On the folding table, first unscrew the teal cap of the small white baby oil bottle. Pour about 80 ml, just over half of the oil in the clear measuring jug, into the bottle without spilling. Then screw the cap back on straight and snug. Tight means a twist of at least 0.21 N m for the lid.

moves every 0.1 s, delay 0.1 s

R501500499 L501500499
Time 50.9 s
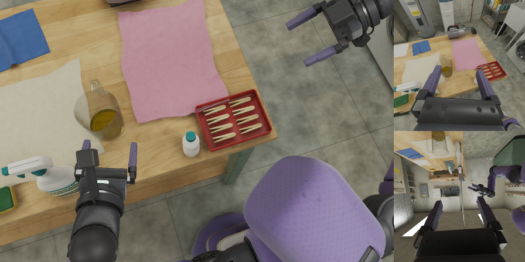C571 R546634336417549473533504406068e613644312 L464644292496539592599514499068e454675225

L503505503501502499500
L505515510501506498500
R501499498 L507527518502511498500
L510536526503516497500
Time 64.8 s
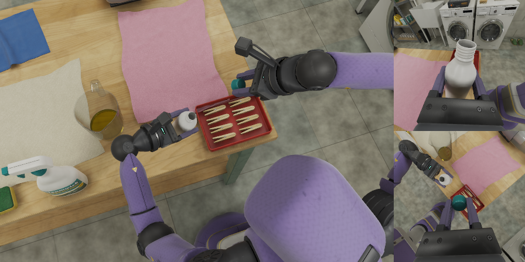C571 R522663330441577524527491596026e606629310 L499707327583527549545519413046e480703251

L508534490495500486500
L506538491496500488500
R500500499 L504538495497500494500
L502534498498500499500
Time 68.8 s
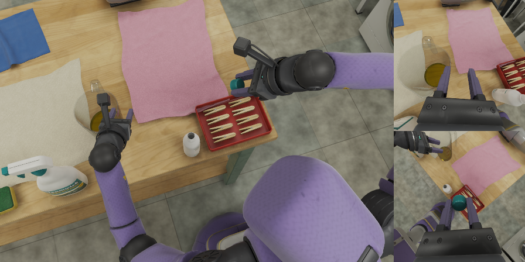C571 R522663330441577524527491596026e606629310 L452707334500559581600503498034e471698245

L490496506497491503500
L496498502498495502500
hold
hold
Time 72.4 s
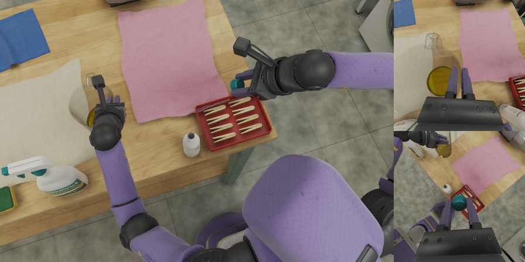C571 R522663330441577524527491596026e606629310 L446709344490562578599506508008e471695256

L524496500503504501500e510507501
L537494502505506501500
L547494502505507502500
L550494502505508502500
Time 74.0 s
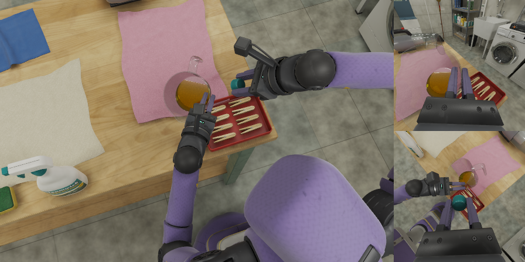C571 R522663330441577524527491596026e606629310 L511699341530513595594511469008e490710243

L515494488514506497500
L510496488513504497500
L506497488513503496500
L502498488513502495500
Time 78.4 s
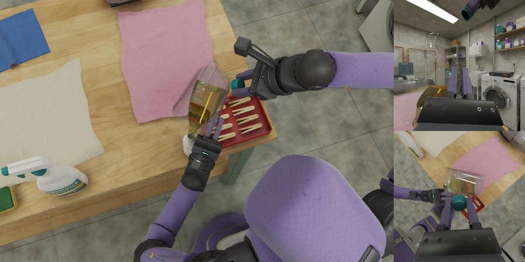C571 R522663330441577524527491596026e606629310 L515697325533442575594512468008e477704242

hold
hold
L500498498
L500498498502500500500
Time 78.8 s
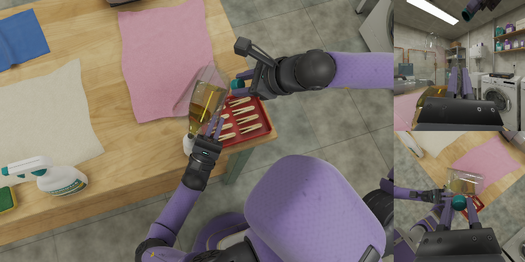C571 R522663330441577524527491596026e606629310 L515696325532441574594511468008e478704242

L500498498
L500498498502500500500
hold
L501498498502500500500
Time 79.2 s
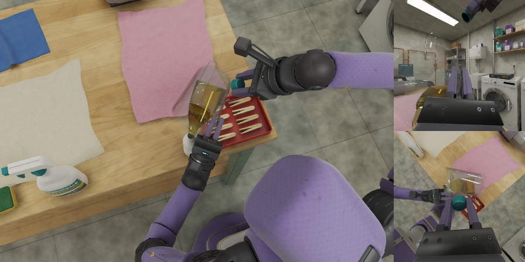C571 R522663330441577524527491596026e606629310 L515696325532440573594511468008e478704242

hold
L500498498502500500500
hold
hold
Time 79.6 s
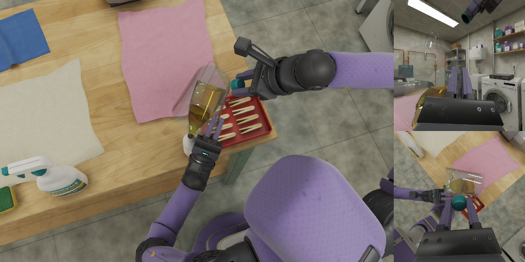C571 R522663330441577524527491596026e606629310 L515696325532439572594511468008e478704243

L500498499502500500500
L500497498
hold
L501498498502500500500
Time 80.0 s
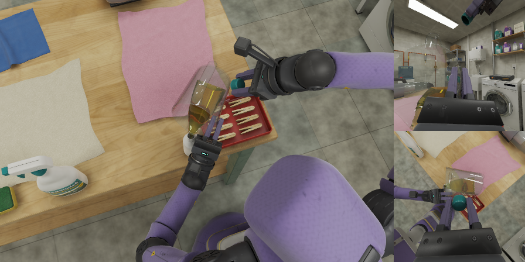C571 R522663330441577524527491596026e606629310 L514696324532438571594511468008e478704243

hold
hold
L500498498501500499500
L500498498502500499500
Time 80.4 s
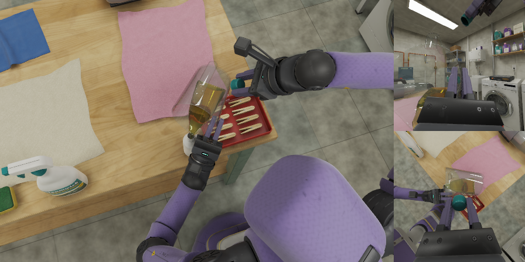C571 R522663330441577524527491596026e606629310 L515696324532437571594511468008e478704243

hold
L500498498
L500498498502500500500
hold
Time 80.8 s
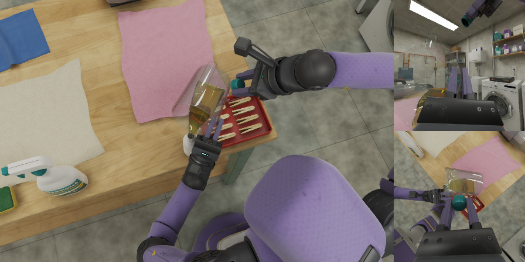C571 R522663330441577524527491596026e606629310 L514696324531436570594511468008e479704243

hold
hold
L500498498
hold
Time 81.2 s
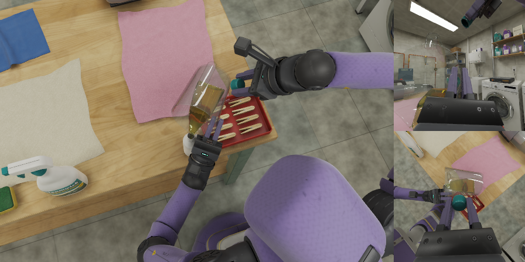C571 R522663330441577524527491596026e606629310 L514696324531435569594511468008e479704243

L500498498502500500500
hold
hold
hold
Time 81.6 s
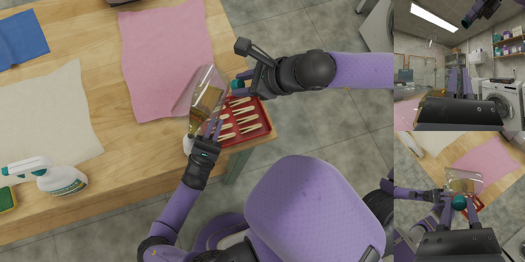C571 R522663330441577524527491596026e606629310 L514695324531434569594511469008e479704244

hold
L501499499501500500500
hold
hold
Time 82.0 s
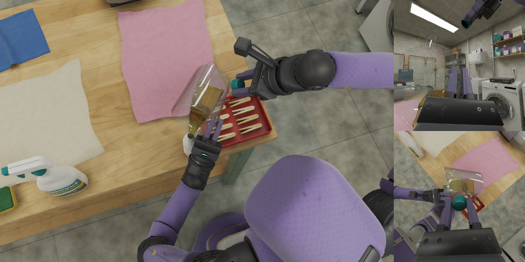C571 R522663330441577524527491596026e606629310 L514695324531434569594511469008e479704244

L500498498
hold
hold
L500498499501499500500
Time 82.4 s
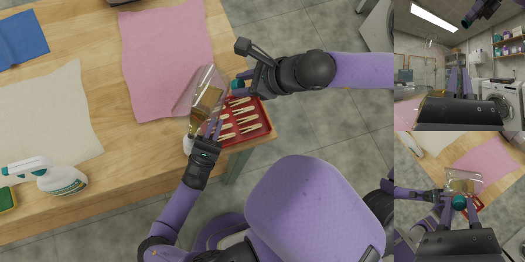C571 R522663330441577524527491596026e606629310 L514695324531434569594511469008e479704244

hold
L501499499499500501500
L502500500497500502500
L501501501495499502500
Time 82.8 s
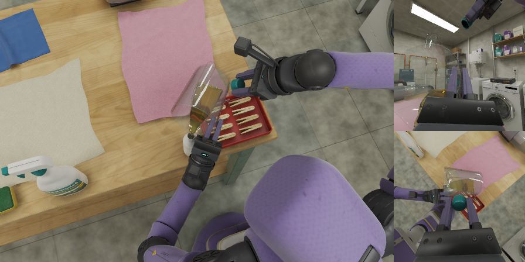C571 R522663330441577524527491596026e606629310 L514695324530435569594511469008e479704243

L501501502494500503500
L502502503493500503500
L503503504491500504500
L503503504490500505500
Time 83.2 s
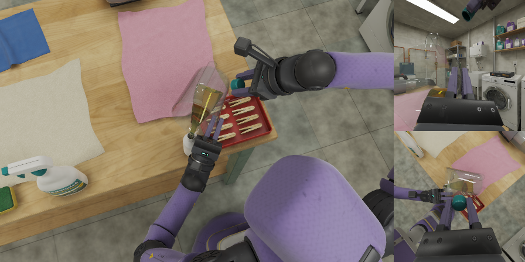C571 R522663330441577524527491596026e606629310 L515697325532444576594511468008e477704241

L503503504491500504500
L503503504491500504500
L503503505491500505500
L503503504491500504500
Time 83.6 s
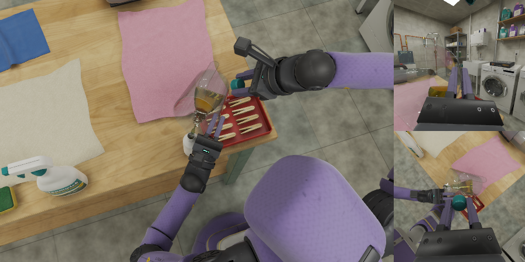C571 R522663330441577524527491596026e606629310 L516699328536459584593512466008e475703239

L502502504490500504500
L502502505490500505500
L504502506489500505500
L506497511488499506500
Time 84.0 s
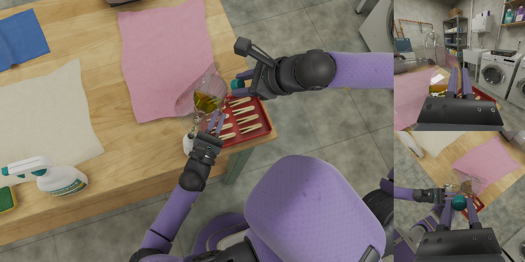C571 R522663330441577524527491596026e606629310 L517701331538477589592512464008e475703237

L507492515486500506500
L500493515485498506500
L491496514486495505500
L482501512486493504500
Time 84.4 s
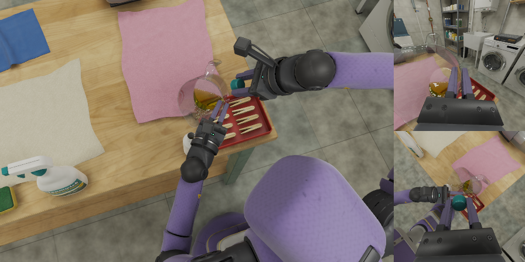C571 R522663330441577524527491596026e606629310 L518699336539498592592512462008e491710239

L475503510486491504500
L471504509486491504500
L469504509486491503500
L465505508487490503500
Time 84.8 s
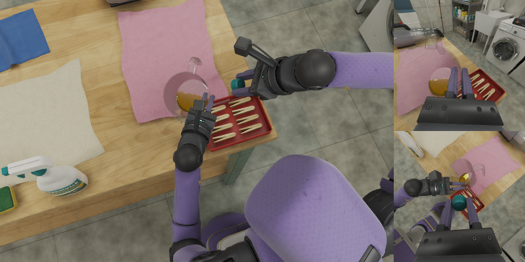C571 R522663330441577524527491596026e606629310 L507701342525525593595509471008e496711246

L461505506488489503500
L455505503489490503500
L450505500490490502500
L448505498492490501500
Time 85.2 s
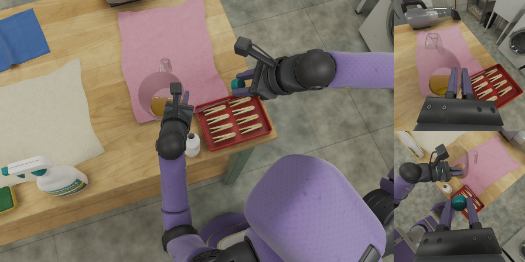C571 R522663330440577524527491596026e606629310 L490704346510545589598508485008e491707253

L448504496494491501500
L449504495494492501500
L449504495494492501500
L450506495495491501500e485487509
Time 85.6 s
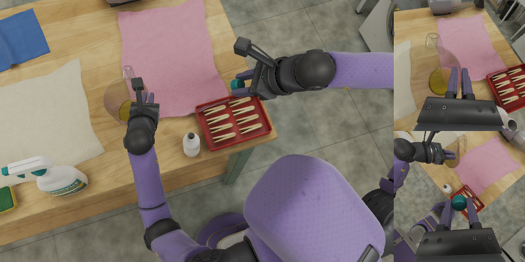C571 R522663330441577524527491596026e606629310 L466707345498555583600507497008e482702255

L453510495495492501500e488487510
L469519496497495501500
L486526497499497501500
L497520497
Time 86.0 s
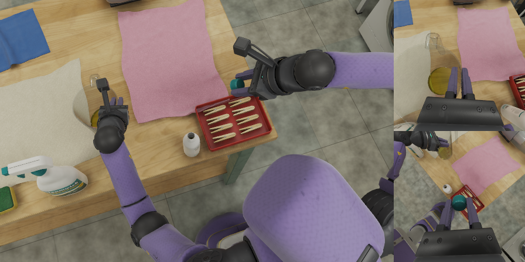C571 R522663330441577524527491596026e606629310 L447713343490561579600507507008e476698257

L501510498499499501526
L502504499
hold
hold
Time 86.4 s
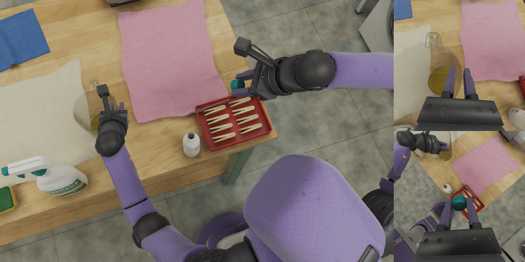C571 R522663330441577524527491596026e606629310 L446719343488561578599508509024e477699256

hold
hold
L502489493
L504479486500501500500
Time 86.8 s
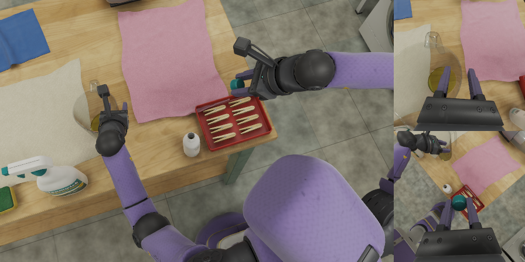C571 R522663330441577524527491596026e606629310 L446720343488562578599508509034e477699256

L511474480501505499500
L518475477503509497500
L524486480505512496500
L528498485507515495500
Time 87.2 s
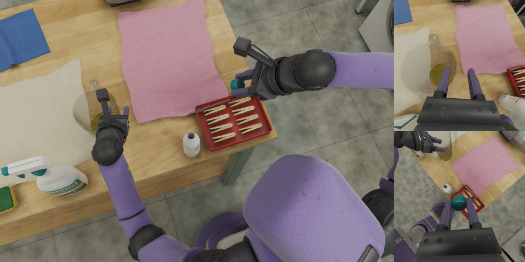C571 R522663330441577524527491596026e606629310 L449711337493561579600506504034e475700249

L529502486507517495500e505508487
L529503486507517495500
L530503486507517495500
L530503485507517495500
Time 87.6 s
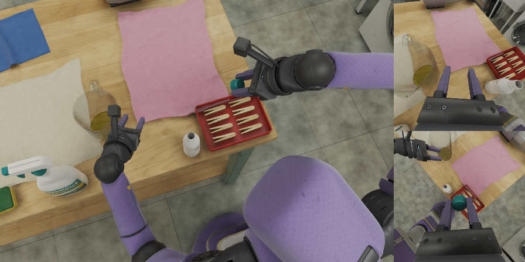C571 R522663330441577524527491596026e606629310 L460710330515553584598500482034e477704241

L529503484507517494500
L529503485507517494500
L527504486507517495500
L525506486506517495500
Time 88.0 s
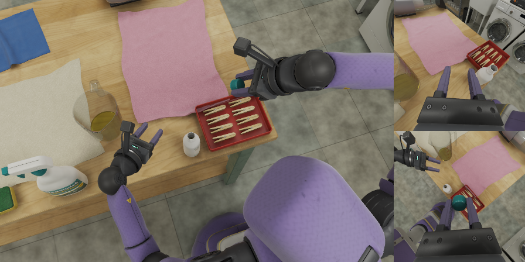C571 R522663330441577524527491596026e606629310 L473711323540542582590496458034e479706235

L523508487506517495500
L521509488507517495500
L516512490507517495500
L512516493507517495534
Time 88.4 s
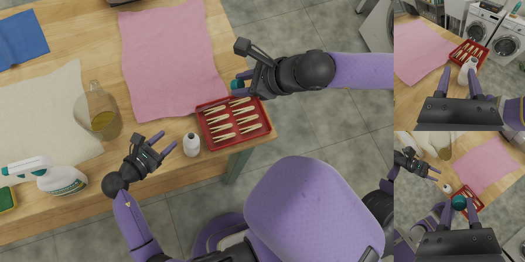C571 R522663330441577524527491596026e606629310 L484715317565528570574495433034e481707235

L508519495506517495500
L504520496506516496500
L502517497505512497500
L502511497503509498500
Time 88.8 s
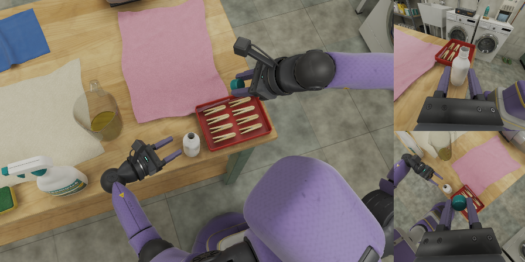C571 R522663330441577524527491596026e606629310 L488724315583516553554498416034e480705244

L502505497501505499500
hold
hold
hold
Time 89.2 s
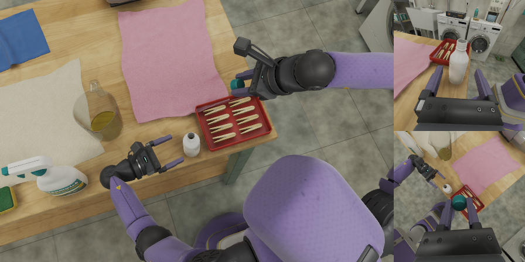C571 R522663330441577524527491596026e606629310 L488727315588512547547500412068e479703250

hold
hold
L506502502
L512506505
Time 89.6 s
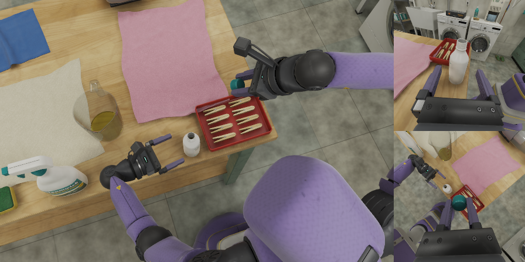C571 R522663330441577524527491596026e606629310 L488727315588513547547500412068e479703250

L517508507501499500500
L521509509
L522507510
L520504509
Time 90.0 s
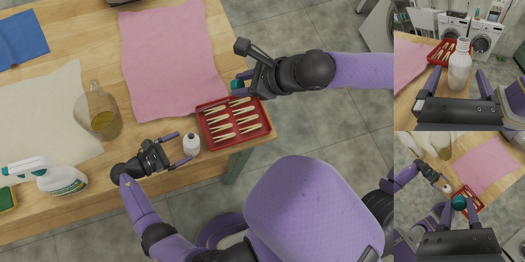C571 R522663330441577524527491596026e606629310 L495731318587512547548500412068e482704252

L516503506
L511502504
L506500502
hold
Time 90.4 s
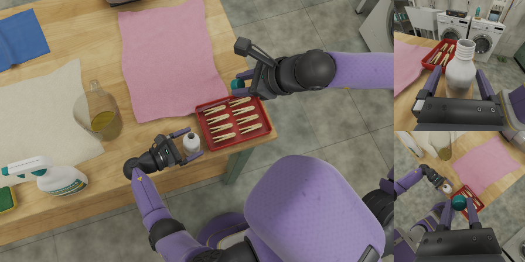C571 R522663330441577524527491596026e606629310 L502733322587512547548500412068e486705254

L501499498
L501499498500500500460
L501499498500500500460
L501498498500500500460
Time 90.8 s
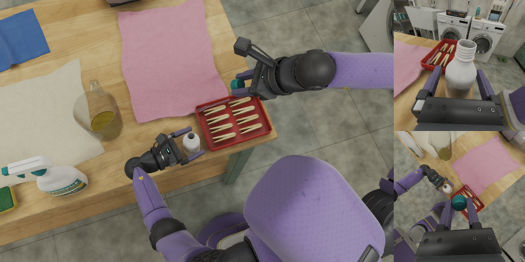C571 R522663330441577524527491596026e606629310 L502733322587512548548500412062e486705254

L501498499500500500460
L501497499500500500490
L501488499500500500490
L500476499500500501490e502502494
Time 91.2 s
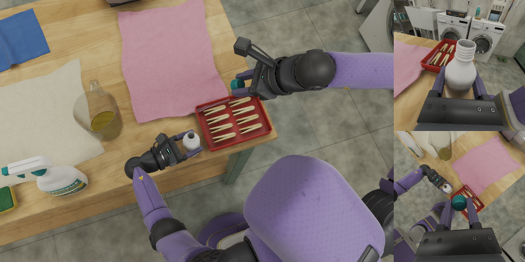C571 R522663330441577524527491596026e606629310 L502733322587512547548500412046e486705254

L499463500502500504500
L498455502504500507500
L496457506505500511500
R500499498 L493463509506500514500
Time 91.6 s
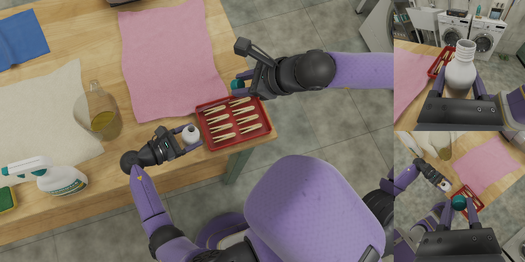C571 R522663330441577524527491596026e606629310 L501718323586517548548505412046e485706249

R493500497 L493468509507500515500
R484501494 L493470509507500516500
R475502491 L492471510507500517500
R469503490 L492471510507500517500e490486517
